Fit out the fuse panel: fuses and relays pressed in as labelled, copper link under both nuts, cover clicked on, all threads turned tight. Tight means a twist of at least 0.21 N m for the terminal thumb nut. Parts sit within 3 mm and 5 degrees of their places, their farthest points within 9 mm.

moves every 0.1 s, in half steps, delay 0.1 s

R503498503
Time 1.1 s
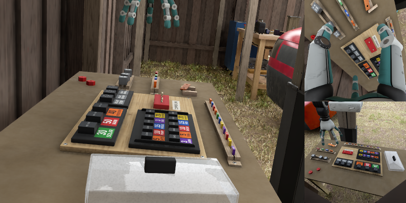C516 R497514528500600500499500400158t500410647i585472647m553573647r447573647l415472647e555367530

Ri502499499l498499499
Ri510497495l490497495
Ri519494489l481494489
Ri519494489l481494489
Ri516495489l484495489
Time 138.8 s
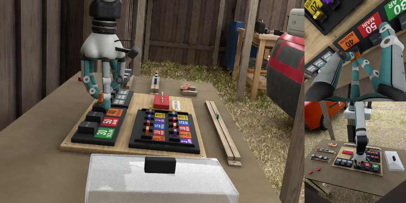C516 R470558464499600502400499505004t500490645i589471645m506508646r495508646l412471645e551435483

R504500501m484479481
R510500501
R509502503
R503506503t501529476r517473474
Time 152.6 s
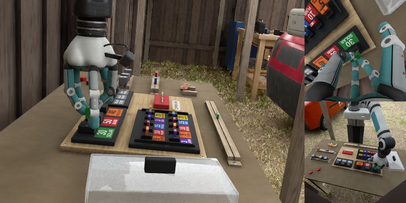C516 R468556426500600500400500505004t500490645i589471645m506508646r494508647l410471645e552449466

hold
R503502503
R501504504
R500506503
R501504501
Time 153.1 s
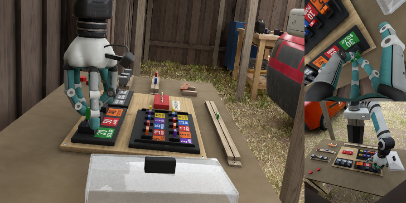C516 R468557426500600500400500505004t500490645i589471645m506508646r494508647l411471645e552450466

R501502501
hold
R506500503
R511500503
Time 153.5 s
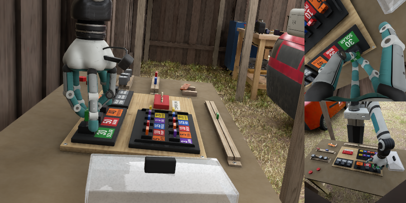C516 R468558426500600500400500505004t500490645i589471645m506508646r494508647l411471645e552450466

R509504503
R503506503
R504510504
R506514506
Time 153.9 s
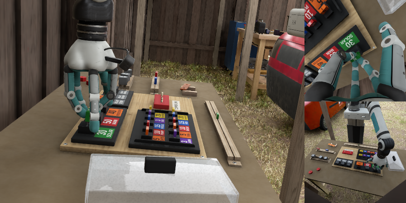C516 R468558426500600500400500505004t500490646i589471645m506508646r494508646l411471645e552450466

R507516504
R507516504
R509520506
R510524507
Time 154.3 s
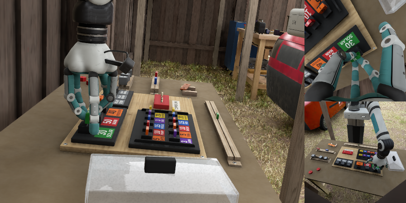C516 R468559426499600500400499505004t500490646i589471645m505508646r494508646l411471645e551451466

R511528506
R511532506t500530475m483476478r518475477
hold
R513524507
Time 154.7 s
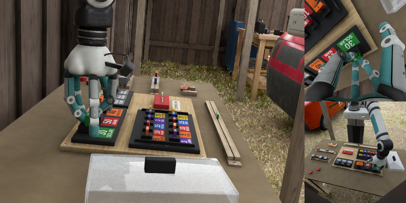C516 R468561426499600500400499505004t500490645i589471645m505508646r495508646l411471645e551452466

hold
hold
R507512504t500516490m491486490r509486490
R504502501t500499500m500499500r500499500
R504500501m500501500r500501500
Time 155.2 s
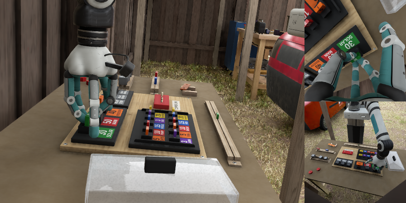C516 R468561426499600500400499505005t500490645i589471645m506509646r494509647l411471645e551452466

hold
R504500501t500500499m500500499r500500499
R503496503m500500499r500500499
R503492503t500495500i502500499m502503499r498503499l498500499
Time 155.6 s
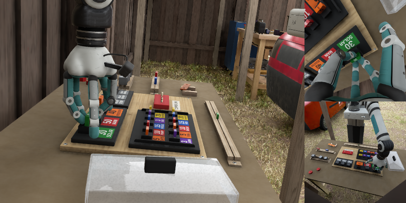C516 R468561426500600500400500505010t500488645i589471645m507511647r493511647l411471645e551452466

R503486503t500490501i511496494m506507499r494507499l488496493
R503472503i516495491m506507499r493508499l485495491
R504458507t500495501m504505500r495505500l485495491
R509450531i512496491m502502501r498502501l488496491
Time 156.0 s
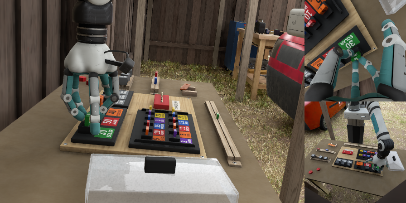C516 R468557426500600500400500505026t500479646i601467639m512517646r488517646l399467639e552448466

R516456561i509497492m500500501r500499501l491497492
R522470586r501499500l493498494
R528488600i505499496
R528498606i503499498
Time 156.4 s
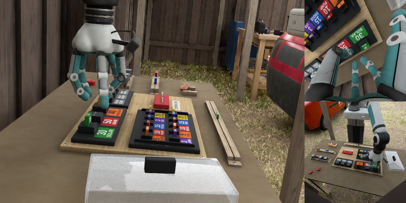C516 R472550440500600500400500505027t500479647i611464631m513518647r487517647l388464630e554433474

R527500607
R528498606
R530498607
R530498607
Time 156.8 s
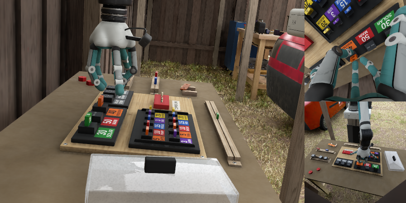C516 R477550462500600500400500504027t500479647i612464630m512518647r488517646l387464629e556424485

R527498607
R528498606
R528498606
R528498606
